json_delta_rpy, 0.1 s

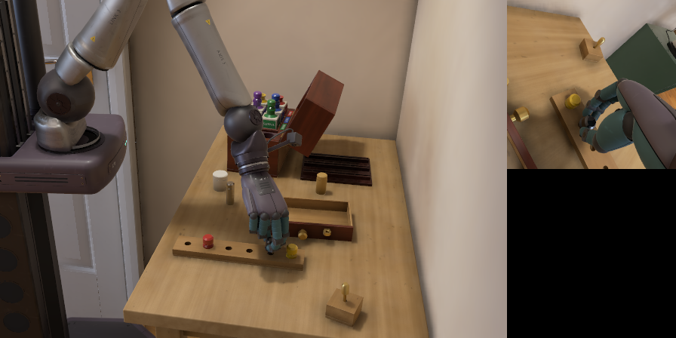R 496 -204 45, 0 0 -100, 41 -91 0, 14, tips 15 31 124, 24 60 125, 7 61 125, -10 40 61, -21 40 55. Base. Camera 443 -1123 667, 1 89 -45, 100 0 3

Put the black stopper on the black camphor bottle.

{"arm": {"position": {"x": 0.3, "y": -0.3, "z": 3.2}, "grip": 0.00, "little": {"little_x": -0.3, "little_y": 0.2, "little_z": -1.3}}}
